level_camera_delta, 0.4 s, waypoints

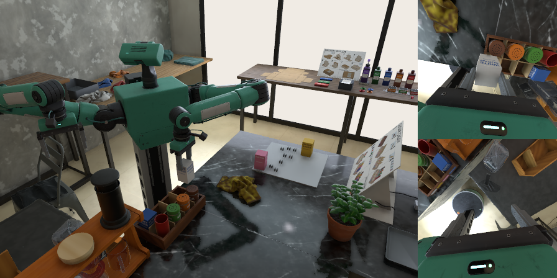R -512 508 858, 0 100 0, -87 0 -49, 110. L -119 664 983, 1 100 0, -52 1 -86, 51. Base. Camera 863, -1 49 87, 100 3 0

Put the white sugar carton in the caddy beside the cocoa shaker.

R500500500 L466501490500500500498 B500500500
